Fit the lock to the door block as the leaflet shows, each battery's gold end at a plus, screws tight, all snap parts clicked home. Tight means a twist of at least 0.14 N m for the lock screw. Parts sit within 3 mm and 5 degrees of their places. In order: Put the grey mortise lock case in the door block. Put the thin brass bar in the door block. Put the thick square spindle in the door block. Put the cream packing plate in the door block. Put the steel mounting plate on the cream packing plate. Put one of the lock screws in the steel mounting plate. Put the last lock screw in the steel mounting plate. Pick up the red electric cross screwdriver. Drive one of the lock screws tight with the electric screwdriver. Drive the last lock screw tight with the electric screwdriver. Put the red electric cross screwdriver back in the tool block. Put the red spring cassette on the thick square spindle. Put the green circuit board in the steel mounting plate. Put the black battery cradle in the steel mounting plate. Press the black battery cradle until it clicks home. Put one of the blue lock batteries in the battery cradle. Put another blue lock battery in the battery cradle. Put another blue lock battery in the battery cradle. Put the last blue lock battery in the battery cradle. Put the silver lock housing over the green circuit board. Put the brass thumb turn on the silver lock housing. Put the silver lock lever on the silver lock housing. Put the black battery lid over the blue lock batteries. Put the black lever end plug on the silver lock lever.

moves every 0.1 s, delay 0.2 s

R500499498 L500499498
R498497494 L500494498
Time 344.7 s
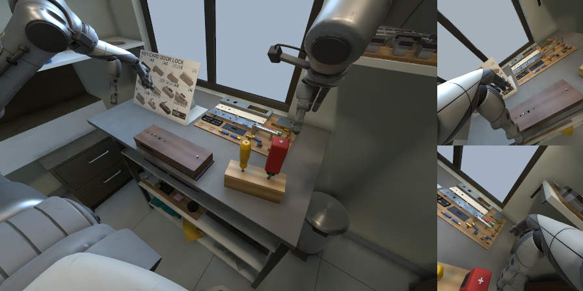C543 R557562343500600500552500585104t509490633i525612635m507613635r489613631e617513273 L441558369500600500448500415104t509510633i525388635m507387635r489387631e371559305 E531542

R494493488 L500487499
R489488481 L501482498
R485485474 L501481498
R485485474 L500485498
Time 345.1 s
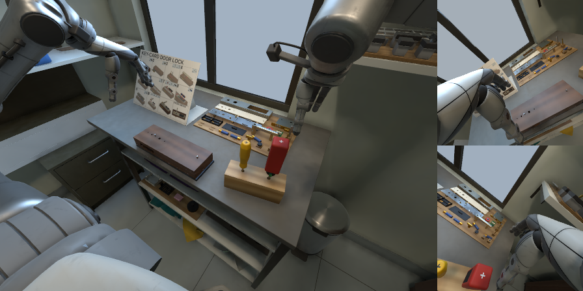C543 R555559338500600500552500585104t509490633i525612635m507613635r489613631e617510272 L441554369500600500448500415104t509510633i525388635m507387635r489387631e371556306 E531542

R489487478
R493492486
hold
R500499498 L501499499
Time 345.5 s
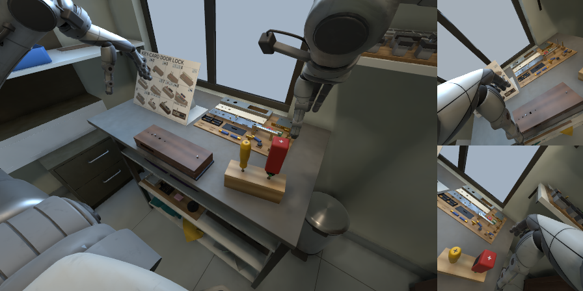C543 R550554330500600500552500585104t509490633i525612635m507613635r489613631e615506271 L441550369500600500448500415104t509510633i525388635m507387635r489387631e372554307 E531542

hold
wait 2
R500499498
R500498497 L500498497
hold
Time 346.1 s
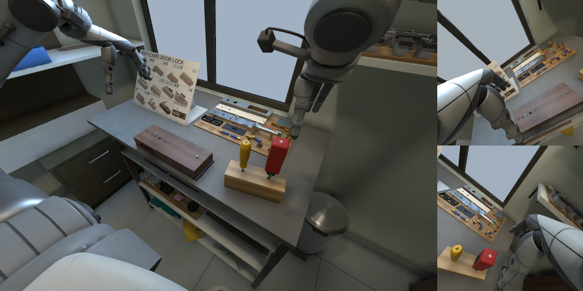C543 R550554330500600500552500585104t509490633i525612635m507613635r489613631e615506271 L441550369500600500448500415104t509510633i525388635m507387635r489387631e372554307 E531542

hold
hold
L501498498
R500494499e499496501 L501494498e500494500
R500486498e499488501 L500486498e500486500
